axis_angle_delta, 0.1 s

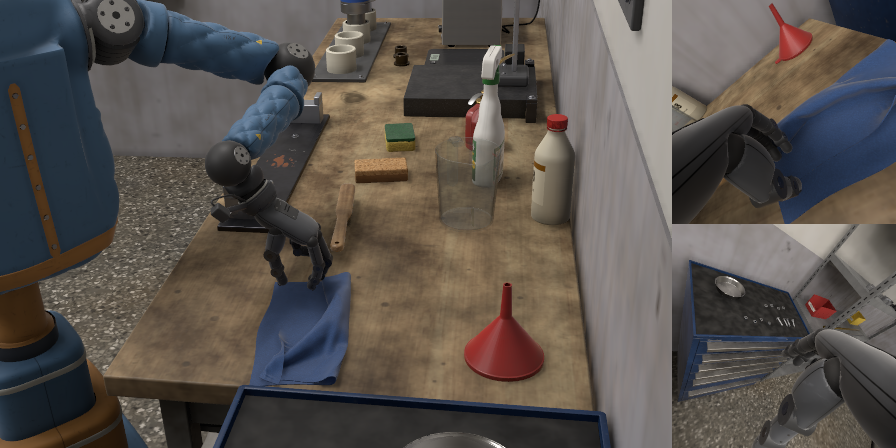R 431 -99 401, 0 0 -100, 100 0 0, 96, tips 17 -13 122, 29 106 124, 6 107 125, -18 107 121. L 385 371 37, -2 -2 -100, -66 -75 3, 32, tips 17 -23 124, 26 -72 125, 6 -71 125, -13 -40 67. Camera 1445 -249 781, -74 49 -47, 57 82 -5

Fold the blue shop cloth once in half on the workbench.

right position: 0.0 0.0 0.0
left position: 1.8 1.7 0.7; rotation: 0.72 -0.41 0.56 1.4; gripper: 3.5; thumb: 0.0 0.1 0.0; index: 0.0 -0.1 0.0; middle: 0.0 -0.1 0.0; ring: 0.0 0.0 0.0
